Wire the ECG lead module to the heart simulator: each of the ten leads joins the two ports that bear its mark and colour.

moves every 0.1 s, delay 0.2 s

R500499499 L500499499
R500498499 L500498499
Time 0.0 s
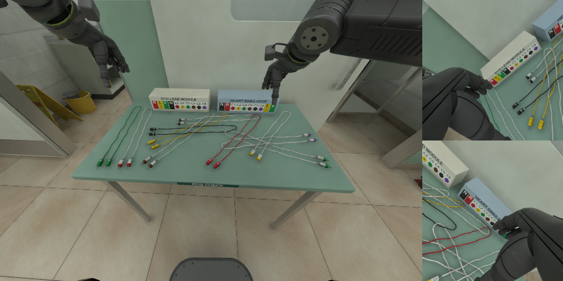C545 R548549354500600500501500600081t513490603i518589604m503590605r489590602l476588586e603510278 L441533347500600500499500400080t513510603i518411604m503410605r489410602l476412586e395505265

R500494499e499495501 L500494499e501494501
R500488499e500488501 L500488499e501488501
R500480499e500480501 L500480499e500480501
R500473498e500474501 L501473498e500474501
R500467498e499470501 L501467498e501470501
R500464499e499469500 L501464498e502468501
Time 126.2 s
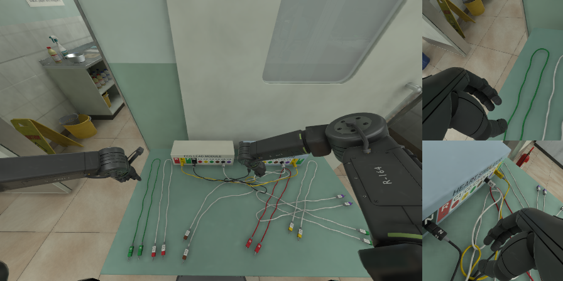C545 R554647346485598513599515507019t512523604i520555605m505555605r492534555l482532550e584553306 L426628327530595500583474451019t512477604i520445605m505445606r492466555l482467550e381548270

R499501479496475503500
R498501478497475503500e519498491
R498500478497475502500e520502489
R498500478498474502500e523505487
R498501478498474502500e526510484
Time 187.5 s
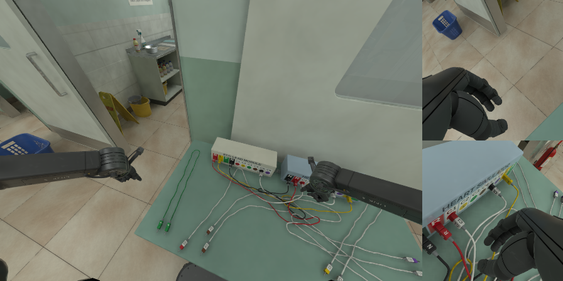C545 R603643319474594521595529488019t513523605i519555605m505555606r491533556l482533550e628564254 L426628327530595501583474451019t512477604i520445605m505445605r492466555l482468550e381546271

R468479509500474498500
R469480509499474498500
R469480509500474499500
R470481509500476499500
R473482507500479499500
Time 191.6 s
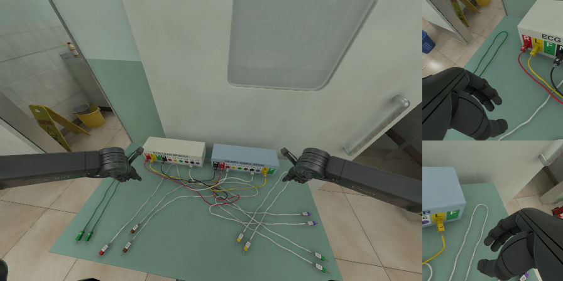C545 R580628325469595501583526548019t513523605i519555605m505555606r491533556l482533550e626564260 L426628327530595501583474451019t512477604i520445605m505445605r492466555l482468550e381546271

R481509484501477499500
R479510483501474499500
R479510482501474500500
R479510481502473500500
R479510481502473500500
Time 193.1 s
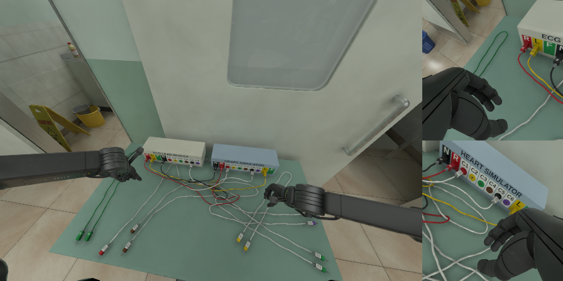C545 R558640306481597484508518598019t513523605i519555605m505555606r491533556l482533550e627567255 L426628327530595501583474451019t512477604i520445605m505445605r492466555l482468550e381546271

R478511480505474501500
R479511480505474501500
R479510480505474502500
R479510480505474502500e497505506
R478510480506474502500
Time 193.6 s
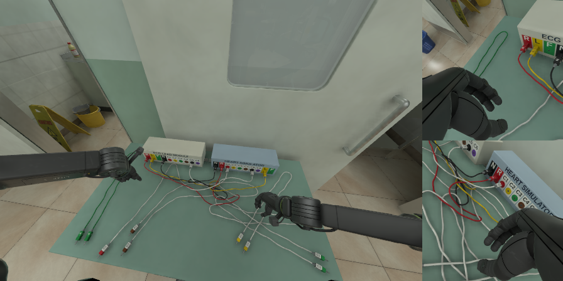C545 R550644299486598484473512596019t513523605i519555605m505555606r491533556l482533550e627570255 L426628328530595501583474451019t512477604i520445605m505445605r492466555l482468550e381546271

R478511481506475502500
R479514480505476502500
R480517481505478502500
R483520483504483502500e493520500
R485523485503487502500e492526493
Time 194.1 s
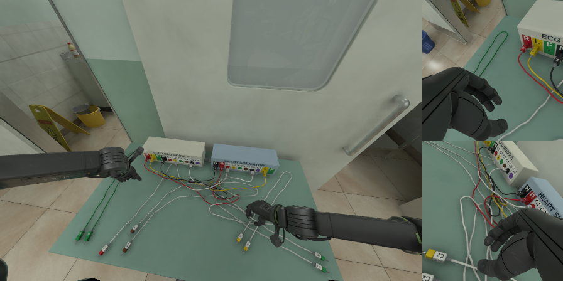C545 R542648292489599487443504582019t513523605i519555605m505555606r491533556l482533550e625572257 L426628328530595501583474451019t512477604i520445605m505445605r492466555l482468550e381546271

R490521489e493526488
R493517492e494522488
R497511495
hold
hold
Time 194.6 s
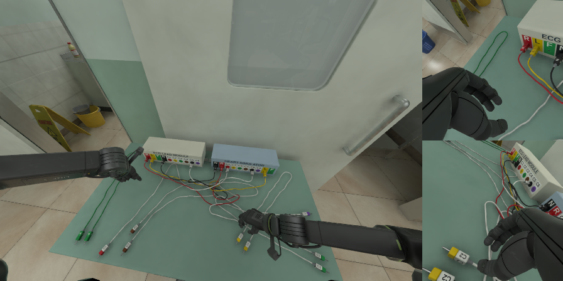C545 R536656287489599489429500571019t513523605i519555605m505555606r491533556l482533550e623581256 L426628328530595501583474451019t512477604i520445605m505445605r492466555l482468550e381546271

hold
hold
R498503497500499500500
R495506494500497500500
R491513490501495500500e493516496
R488519487501494500500e491522492
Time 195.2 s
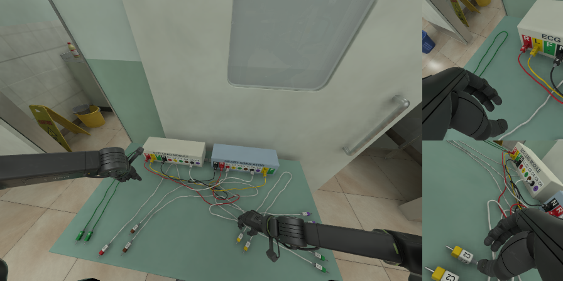C545 R536658287489599489429500571019t513523605i519555605m505555606r491533556l482533550e622583254 L426628328530595501583474451019t512477604i520445605m505445605r492466555l482468550e381546271

R490522488501494500500e490524489
R493522491e490521490
R496517495e493515492
R499512497
R500507498
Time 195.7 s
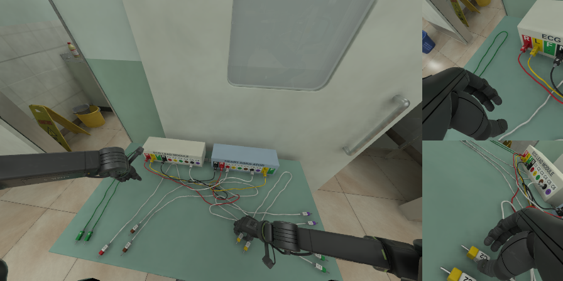C545 R532664283490599489424500565019t513523605i519555605m505555606r491533556l482533550e619589252 L426628328530595501583474451019t512477604i520445605m505445605r492466555l482468550e381546271

hold
hold
hold
hold
hold
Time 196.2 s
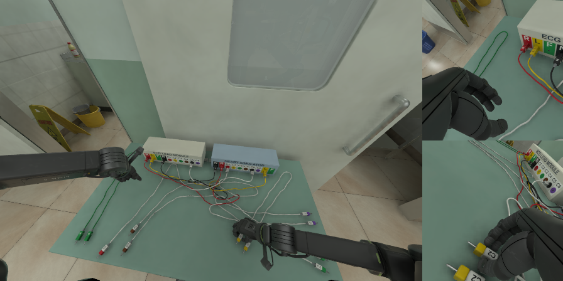C545 R532668282490599489424499565019t513523605i519555605m505555606r491533556l482533550e618592251 L426628328530595501583474451019t512477604i520445605m505445605r492466555l482468550e381546271

Rt500504500i501498500m500497500
Rt500506500i501495500m500494500
Rt500506500
Rt500506500i500495500m500494500
Rt500501500i500495500m500499500
Rt501508497i499497499m500496498r500500499
Rt501515494i498495497m500494496r500500498l500500498
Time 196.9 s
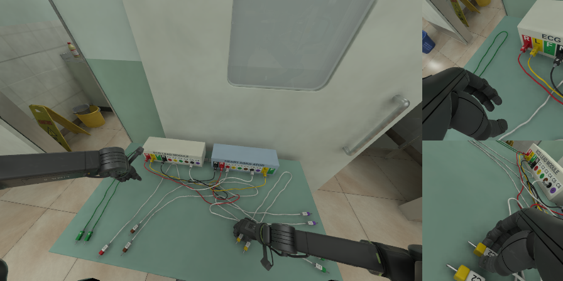C545 R532668283490599489424499565010t513528605i520551606m505550606r491533556l482533550e618592251 L426628328530595501583474451019t512477604i520445605m505445605r492466555l482468550e381546271

Rt502521492i498493497m499491496r500500497
Rt502519493m499491496
Ri499491497r500500497l501500498
Rt502517494
Rr500500498l501500498
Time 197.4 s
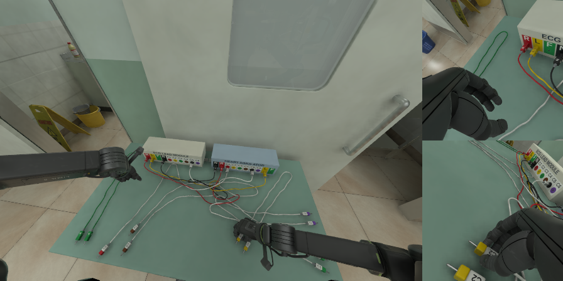C545 R532668282490599489424500565008t513530604i520551605m505550605r491533553l482533548e618592251 L426628328530595501583474451019t512477604i520445605m505445605r492466555l482468550e381546271

Rr500500498l500500498
R500496500
R500491500r500500498l500500498
R502480501
R503471503499501500500
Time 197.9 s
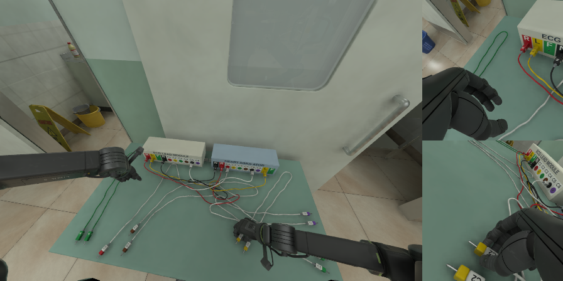C545 R532667283490599489424499565008t513530605i520550605m505550605r492533550l482533545e618592251 L426628328530595501583474451019t512477604i520445605m505445605r492466555l482468550e381546271

R504465507498504500500t501517493r500501499l500501499
R504464511496508500500
R503471514494513499500
R502480517493518499500
R500490518492521499500r500501499l500501499
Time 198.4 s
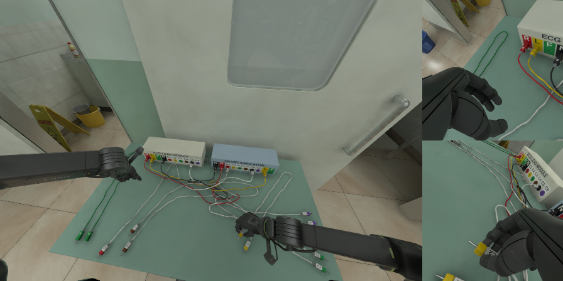C545 R533656285489599487427501569008t512530604i520550605m505550605r492534549l482534544e621587252 L426628328530595501583474451019t512477604i520445605m505445605r492466555l482468550e381546271

R499495519491523499500
R499498519491524498500
R499499519491525498500
R499499518492525498500
R499499518492526498500r500501499
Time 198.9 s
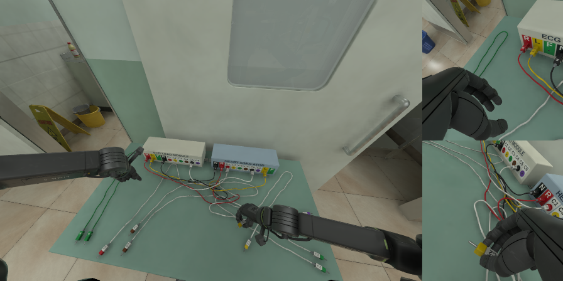C545 R533653293486596478452513587008t512530604i520550605m505550605r492535548l482535543e619589254 L426628328530595501583474451019t512477604i520445605m505445605r492466555l482468550e381546271

R499499518493525498500
R499500518493525498500
R499500517493525498500
R500500517493526498500
R500499516493526498500
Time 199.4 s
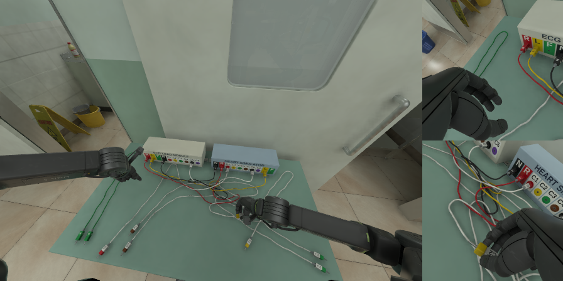C545 R532652299480595474481522596008t512530604i520550605m505550605r492536547l482535543e615594257 L426628328530595501583474451019t512477604i520445605m505445605r492466555l482468550e381546271

R500499516494526498500e484511514
R499499516494526497500e486505520
R499499516495526497500e487499526
R499499516495525497500e488495529
R499499516496525498500e490486536
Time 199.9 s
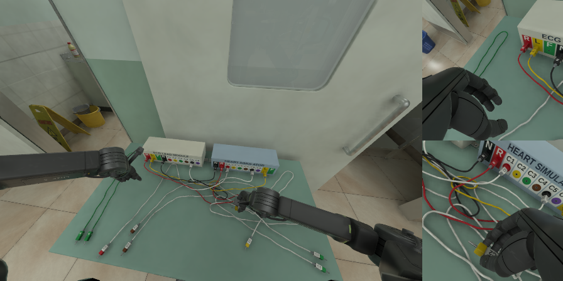C545 R532653306473593474518532593008t512530604i520550605m505550605r492536547l482535543e608599263 L426628328530595501583474451019t512477604i520445605m505445605r492466555l482468550e381546271

R499499516496525498500e491475544
R500499516496526498500e491466549
R501499516496526498500e488463549
R501499516497527498500e485464545
R501498516498527498500e482466541
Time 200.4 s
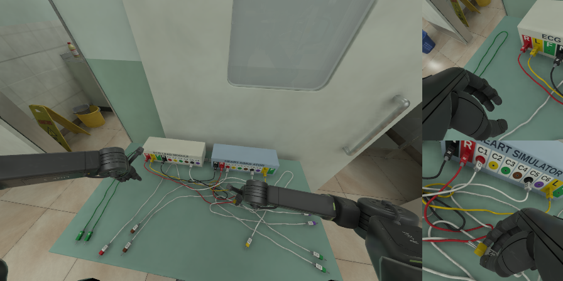C545 R531652313467592479549536580008t512530604i520550605m505550605r492536547l482535543e605590279 L426628327530595501583474451019t512477604i520445605m505445605r492466555l482468550e381546271

R501498516498527497500e480469537
R500498516498527497500e479472533
R500499516499527498500e478476529
R499499515499527498500e478478526
R499499515500526498500e478480523
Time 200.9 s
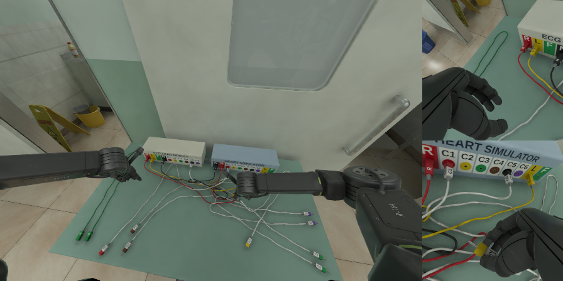C545 R531652319464592487572536559008t512530604i520550605m505550605r492536547l482535543e600580290 L426628327530595501583474451019t512477604i520445605m505445605r492466555l482468550e381546271

R499498514500526498500e477481521
R499498514501526498500e476481520
R499498514502526498500e476480519
R499499514502526498500e473480519
R499499514503526498500e472479518
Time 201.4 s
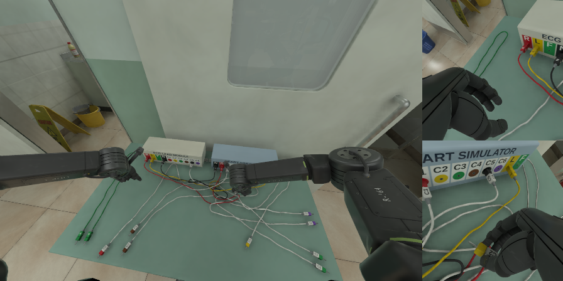C545 R530652325464593500589534530008t512530604i520550605m505550606r492536547l482535543e591572299 L426628327530595501583474451019t512477604i520445605m505445605r492466555l482468550e381546271

R499499515503526498500e472481516
R499502516503524498500e472484514
R500506517503521498500e472488512
R501512517502516498500e475494509
R502516518502512499500e477498507
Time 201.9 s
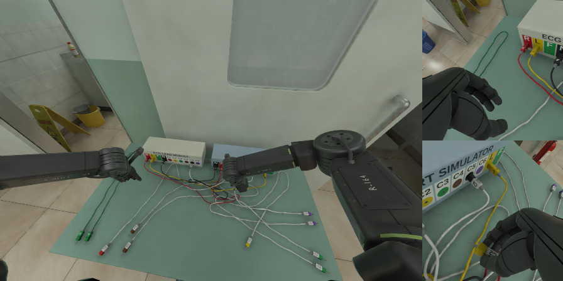C545 R530653332469594515595531500008t512530604i520550605m505550606r492536547l482535543e581565306 L426628327530595501583474451019t512477604i520445605m505445605r492466555l482468550e381546271

R503517515e483503504
R503514511e486505503
R502509506e493504501
hold
hold
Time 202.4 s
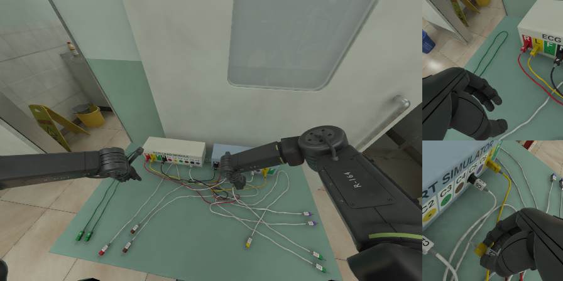C545 R531659338473594521595530488008t512530604i520550605m505550606r492536547l482535543e573564309 L426628327530595501583474451019t512477604i520445605m505445605r492466555l482468550e381546271

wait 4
R502500499
hold
hold
hold
R501499499t502516494i498491497m500490495
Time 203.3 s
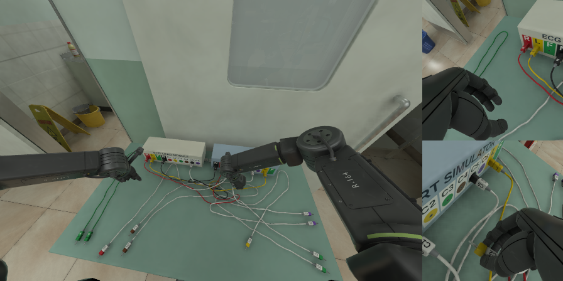C545 R531659338473594521594530488008t512530604i520550605m505550606r492536547l482535543e573564309 L426628327530595501583474451019t512477604i520445605m505445605r492466555l482468550e381546271

hold
hold
R502500504
R503500510
R504502521501500500500
R505502529502501500500
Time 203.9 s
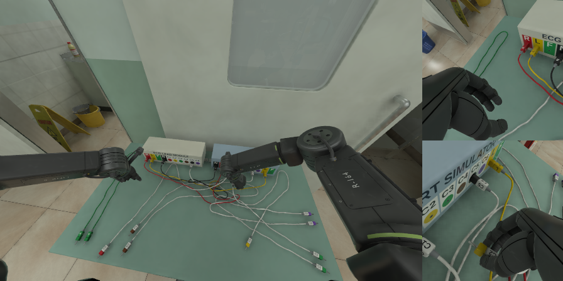C545 R531659339473594521595530488008t512529604i520550605m505550605r492536547l482535543e573564309 L426628327530595501583474451019t512477604i520445605m505445605r492466555l482468550e381546271

R506502533
R506501532
R505501526
R504500519501500500500
R503500513
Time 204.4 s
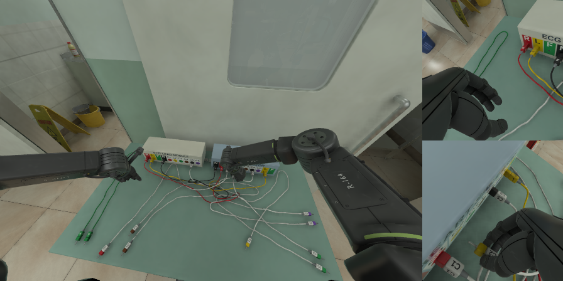C545 R533660350473594522594530487008t512529604i520550605m505550605r492536547l482535543e570566309 L426628327530595501583474451019t512477604i520445605m505445605r492466555l482468550e381546271

R502499508
hold
R501499502
hold
hold
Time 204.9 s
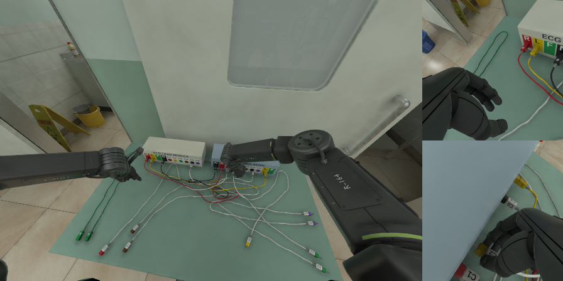C545 R533660355473594523594530488008t512529604i520550605m505550605r492536547l482535543e568568309 L426628327530595501583474451019t512477604i520445605m505445605r492466555l482468550e381546271

hold
R501499501500501500500t504528487i498485494m499485492r500500501l500500501
R501499501500503500500t508541473i496478488m499478486
R500499503499505500500t509543470i496476487m499477485
R500499504498506500500t509544469m502477485r499501500
R500498506498506501500m500477485l500500499
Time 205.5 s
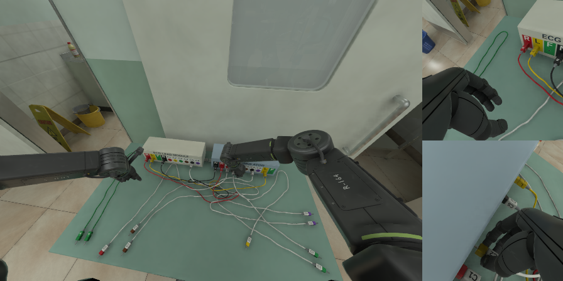C545 R533661355474594523594530485006t512530604i520549605m504549605r492536548l481535544e568568309 L426628327530595501583474451019t512477604i520445605m505445605r492466555l482468550e381546271

R500498508498506501500r500501499
R501499509499505501500r500500499
R501499508499504500500
R501499509500503500500
R501499510
